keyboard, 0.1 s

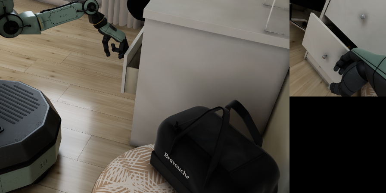R -49 841 1519, 1 100 0, 100 -1 1, 37, tips 19 28 148, 31 84 150, 8 85 150, -13 48 80. Camera 1271, 6 58 82, 99 -11 0

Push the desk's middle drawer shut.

> d16 s5 z5
